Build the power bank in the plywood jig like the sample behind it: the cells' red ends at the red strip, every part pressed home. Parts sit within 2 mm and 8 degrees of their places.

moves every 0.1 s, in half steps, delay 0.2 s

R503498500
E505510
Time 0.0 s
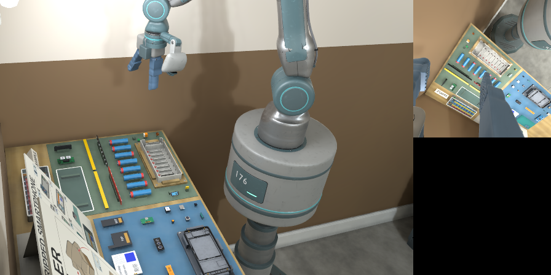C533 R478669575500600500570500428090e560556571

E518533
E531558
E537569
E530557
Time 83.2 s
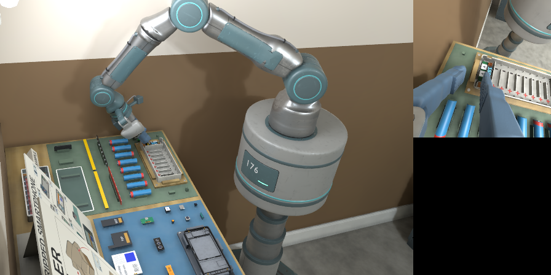C533 R477728588555580523539500408034e502603574

hold
hold
R503486499
R502476501499500502500
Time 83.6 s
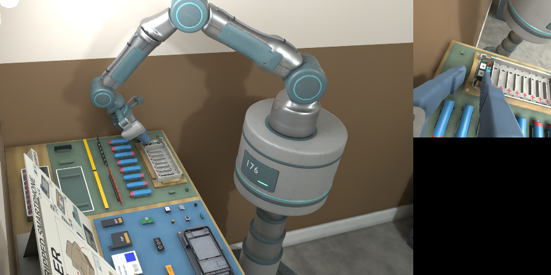C533 R477729587555580523539500408034e502603574

R502480505495500513500
R502490510489500526500
R502494516484500539500
R501494518481500544500
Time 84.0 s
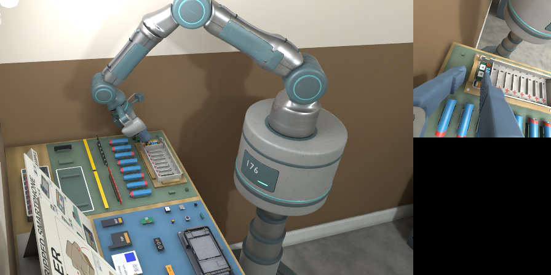C533 R477726587552582522539500408034e504599575

R502492516482502542500
R501492513485500535500
R499494508490500524500
R500496504494500515500
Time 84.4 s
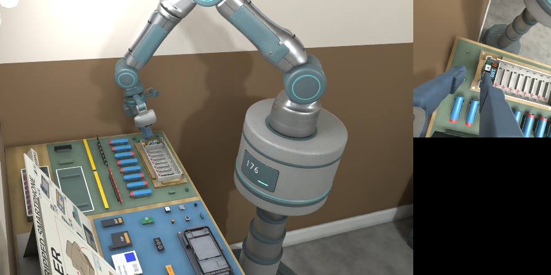C533 R477725591526596511538500408034e514584581

R501498503499500508500
hold
hold
hold
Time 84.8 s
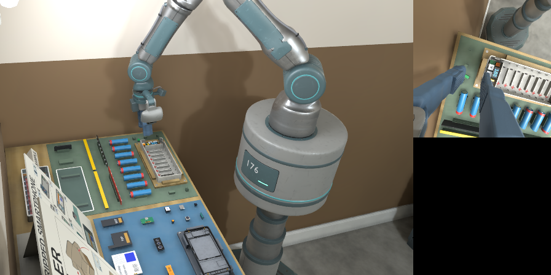C533 R476725592513599506538500408034e518579584

hold
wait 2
R502502494506500481500
R503506488514500460500
R502508486520500452500
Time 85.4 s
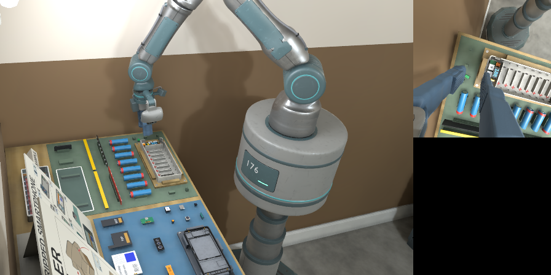C533 R477724592514599506538500408034e518579584

R504506486520500452500
R505510489517500459500
R504514491513500469500
R506512496507500483500
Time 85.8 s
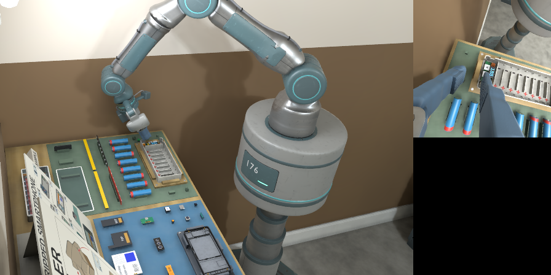C533 R476727589549585520538500408034e505598576

R504508500
R506506502500500500500
R506508502
hold
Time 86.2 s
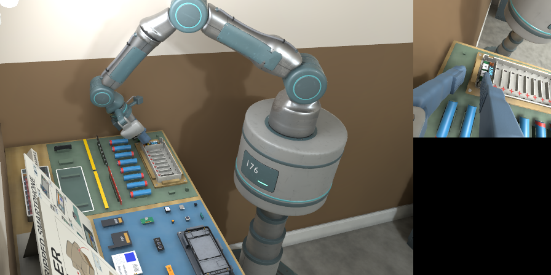C533 R477729589555580523538500408034e502604575

hold
hold
R504498500
R503486499
R503466499
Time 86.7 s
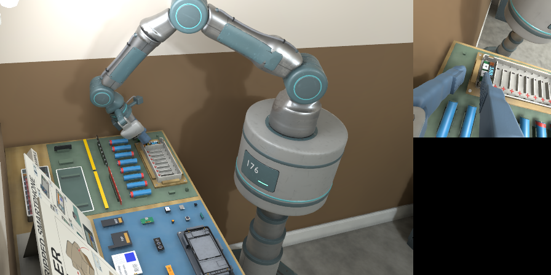C533 R477729589556580523538499408034e502604575

R503452499
R504466500
hold
R502498501
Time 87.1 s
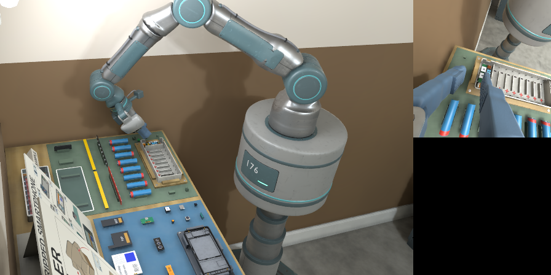C533 R477722588555580523538500408034e504600575

hold
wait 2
R503496499
Re501508498
Re503510499
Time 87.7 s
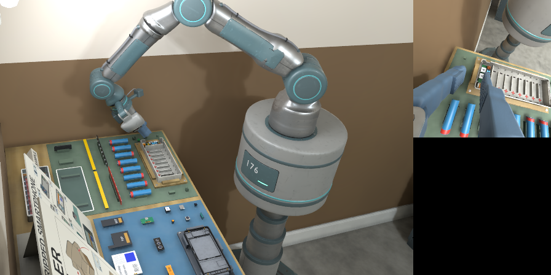C533 R477722589556580523538500408034e504599575

Re504512500
Re504510500
Re506512500
Re507514499
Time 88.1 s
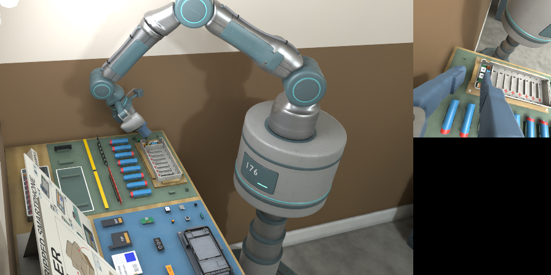C533 R476722588555580523538500408034e506600575

Re509516499
Re509516499
Re511518500
Re511520500
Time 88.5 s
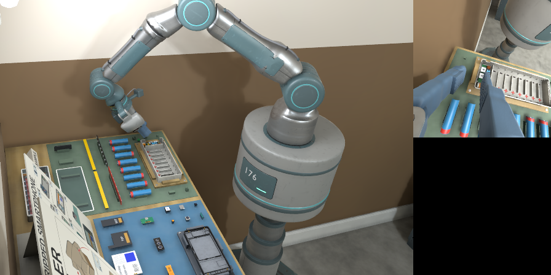C533 R476722588555580523538500408034e508602575

Re513522499
Re513522499
Re513522499
Re513522499
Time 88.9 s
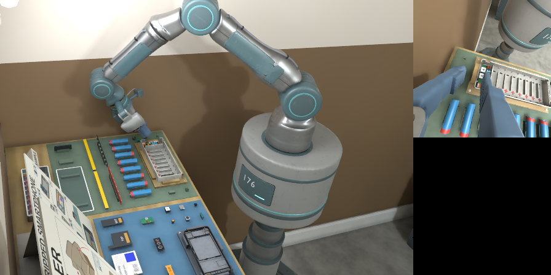C533 R476722588555580523538500408034e511606575

R502496501e513524499
Re513526499
Re513526499
Re513526499
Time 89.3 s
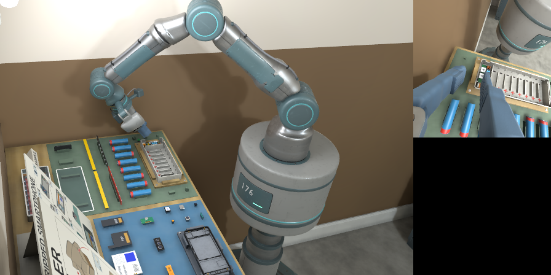C533 R476722589555580523538500408034e515610575

R504496500e513526499
Re513528499
Re513530499
Re512532498
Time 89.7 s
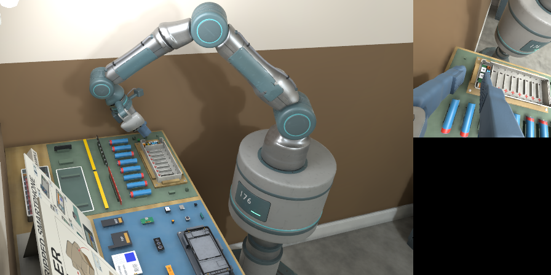C533 R476722589555580523538500408034e518614575

Re512532498
Re511532500
Re511532500
Re511532500
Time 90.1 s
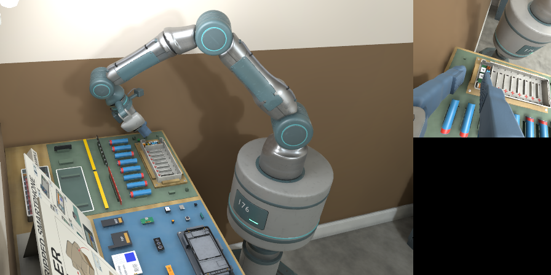C533 R476722589555580523538500408034e522619575

Re509534499
Re507530499
Re504526500
R502500501e503524499
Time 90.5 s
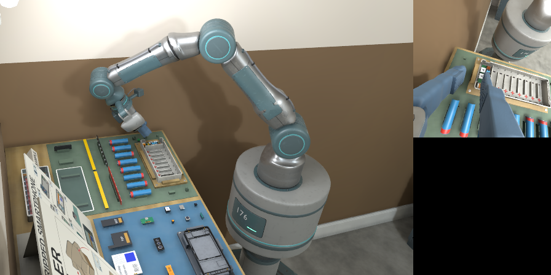C533 R476722589555580523538500408034e526627575

Re503522499
Re503518499
Re501514498
hold
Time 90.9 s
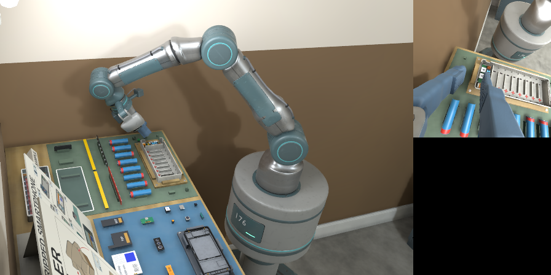C533 R476722589555580523538500408034e527630575

Re498510499
hold
hold
hold
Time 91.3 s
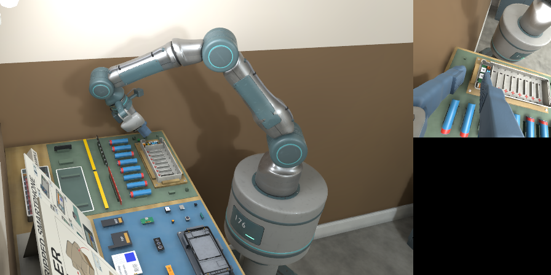C533 R476722589555580523538500408034e528631575

hold
R498498504499482502473
R492498508499460502500
R488498512496440503500
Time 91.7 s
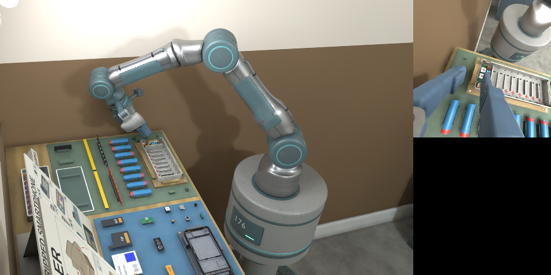C533 R476722589555580523540499408034e528631575

R484500516495428501500
R481498518494422501500
R478500515496422501500
R479502515494422502500
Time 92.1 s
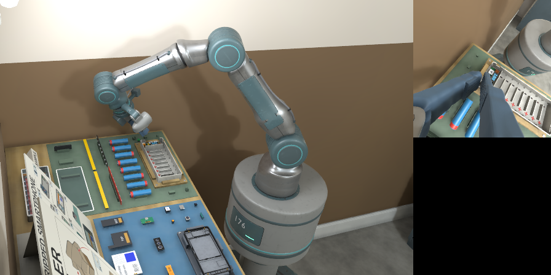C533 R473722591542582540572498430004e532628572

R479502512494424501500
R484500509496436499500
R489500506498452498500
R492500504498468500500
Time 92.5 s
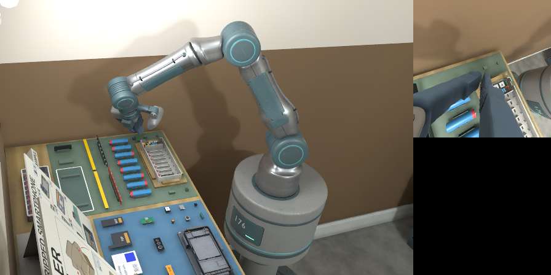C533 R468723594510584553599496488004e544620570

R496502504498478500500
R498506502498488500500
R502512500
R502510500
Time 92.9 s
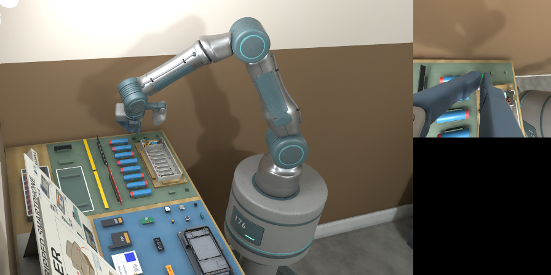C533 R466724595499585553599495509004e547619570

hold
hold
hold
hold
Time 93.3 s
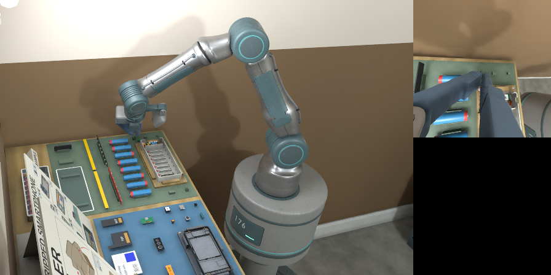C533 R466726595499585553599495511004e546619570

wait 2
R515514520
R525530538
R524534532
R512528516
R506520503
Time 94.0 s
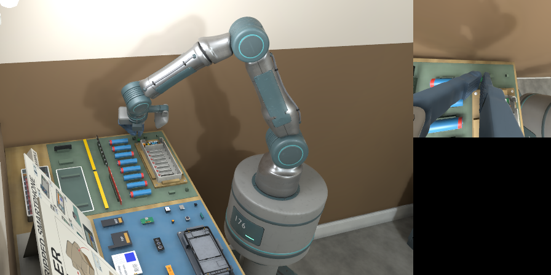C533 R468729599499585553599495511004e546619572

R504512501
hold
hold
R498496500
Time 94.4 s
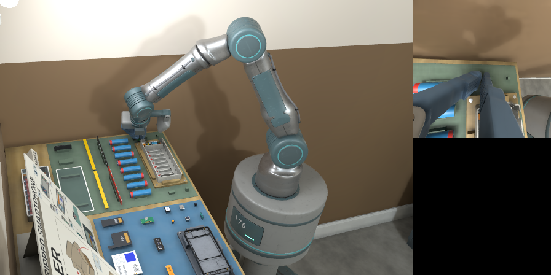C533 R469735601499585553599495511004e544620573

R496498499
R494498499
R496498499500502502500
R500498498500516502500
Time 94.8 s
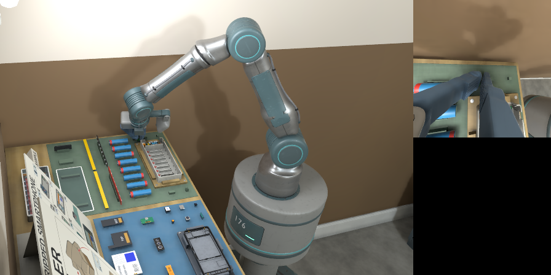C533 R469735601499585553599495511004e543620572

R504496497500530500500
R504498496500536500500
R504498496500538502500
R504496496500538502500
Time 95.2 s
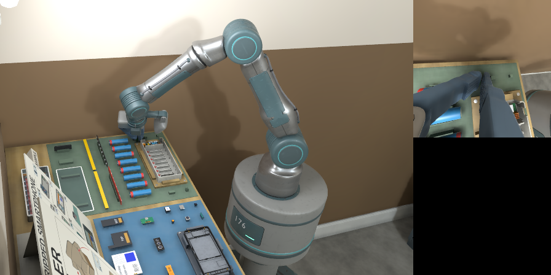C533 R468735601506585553600495496004e539623572

R504498498500538502500
R506498497501538504500
R505498496501538504500
R504496494503538503500
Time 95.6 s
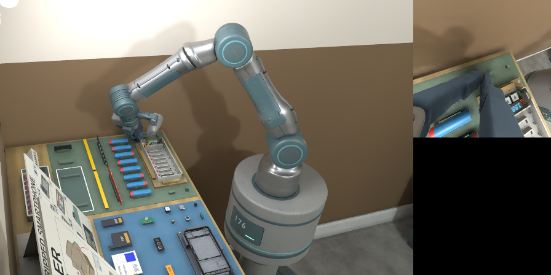C533 R468735600520585549595496468004e534627573

R502498495503538503500
R503498496502536504500
R502498496503536505500
R502498496504538505500
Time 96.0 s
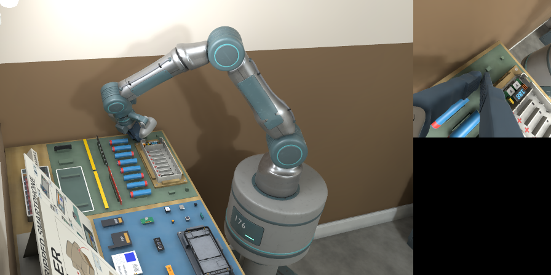C533 R469735599530585544584499445004e530629574

R502498496504538504500
R501498496504538504500
R501498496506536505500
R502498497507536505500
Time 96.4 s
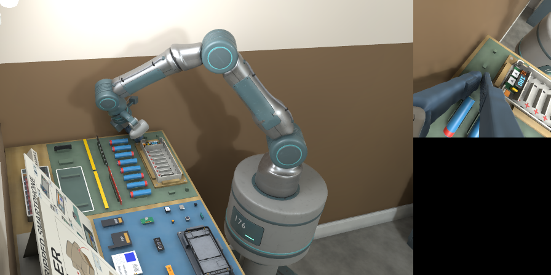C533 R469735598539585536562504422004e526633576

R500498496507534504500
R501498498505522503500
R503498499502508501516
hold
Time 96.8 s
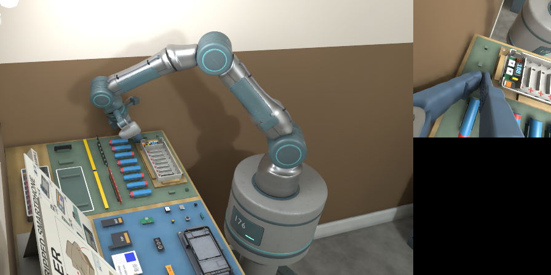C533 R468735597545584529542509410004e524635577

hold
hold
hold
hold
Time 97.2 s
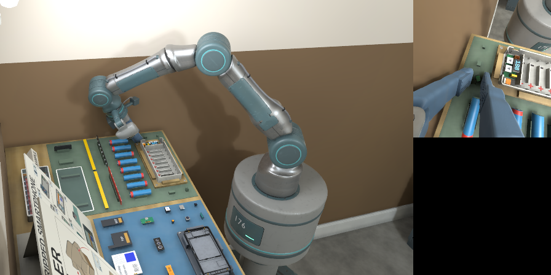C533 R468735597546584528539510408020e523636577

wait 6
R502490501
R503482499500496500487
R504484501499478502500
R505490504499456502500
R506490507499436502500
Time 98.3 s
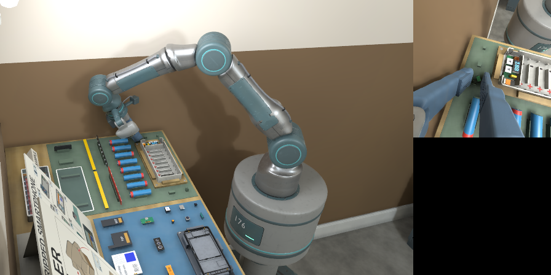C533 R468733597545584530542510410014e525634577

R502490508497422501500
R501492508497416500500
R500494508496416499500
R499494508498416497500
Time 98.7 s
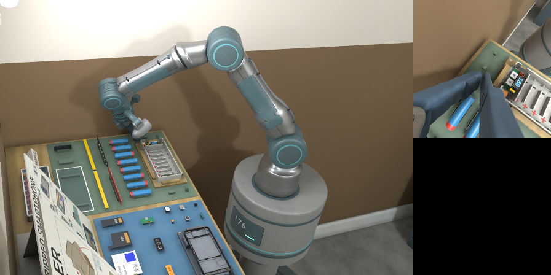C533 R468732598528585544575509435003e532628574

R498494510500414496500
R498496507500414494500
R499496506501416492500
R498498506504416492500
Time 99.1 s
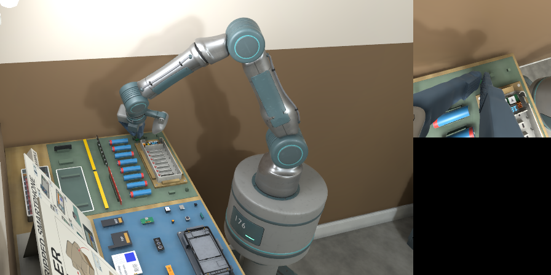C533 R468731600499586552600506493003e545619573

R497498505505418495500
R498496504504432495500
R501496503504448498500
R500498500503464500500
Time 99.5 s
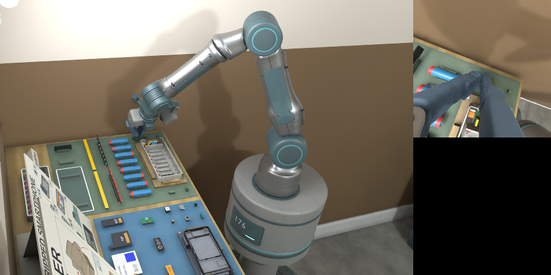C533 R467731602472585544585500553003e557614575

R501500501503476500500
R501506501501488499500
R503514500
R502514499
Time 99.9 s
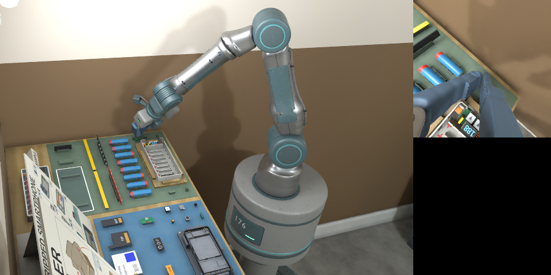C533 R466732602461585536564497577003e561612577

R502510499
R503502500
hold
R502498499500502500500
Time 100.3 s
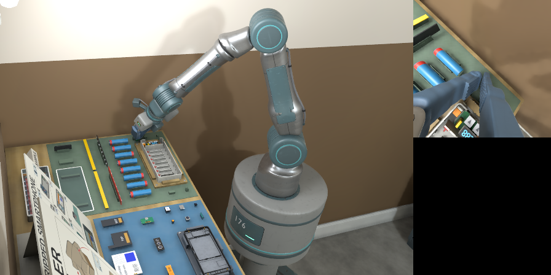C533 R466734602461585536564497577003e559613577

R500498497500506500500
R499498496500512500500
R499498496498520501500
R500500497500524500500
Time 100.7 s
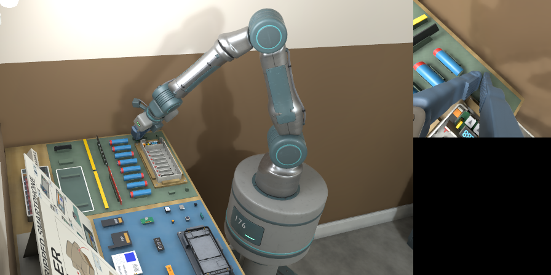C533 R466734602462585537565496576003e559613577

R501498499500526500500
R500498497500526500500
R500498497500526500500
R501498498499526502500
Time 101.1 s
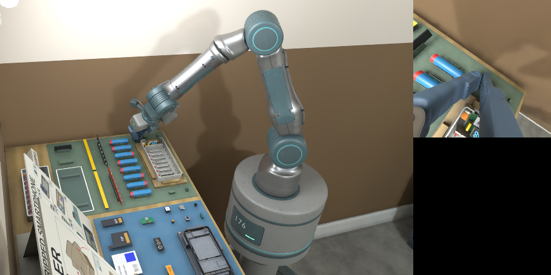C533 R466734601469585542577497564003e556614575

R501498498500524503500
R501498498502514501500
R501498498500506500500
R504498502
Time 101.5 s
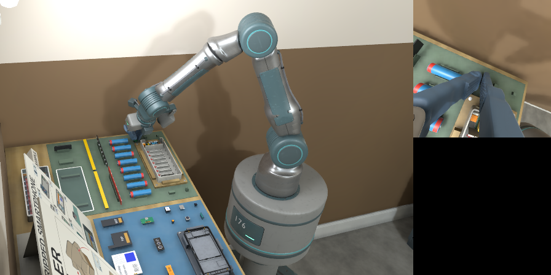C533 R465734601477585548588497548003e552616574

R505494503
R505486503
R504478502500502500516
R504482500499518502500
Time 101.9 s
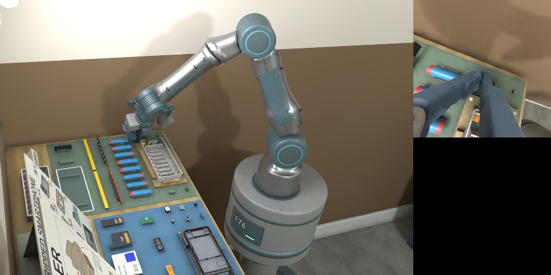C533 R466734601478585548589497546003e552616574

R505492498498538504500
R505496498499560506500
R507496498499572508500
R509496496498578508500
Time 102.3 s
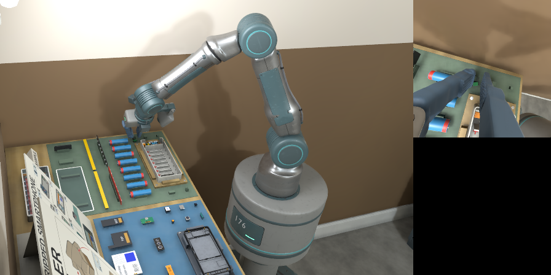C533 R466731601484585550594498533020e550617573

R512496495500578508500
R509496493501578508500
R509498494502572506500
R507498495502546504500
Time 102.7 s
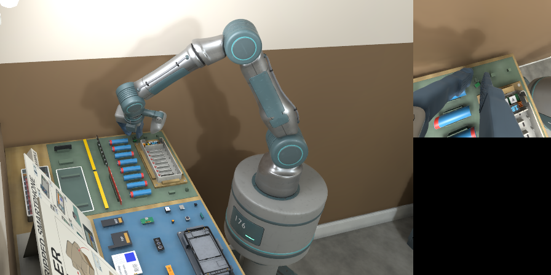C533 R467731600509585552597504477019e540622572

R504498500
hold
hold
R504498495500532503500
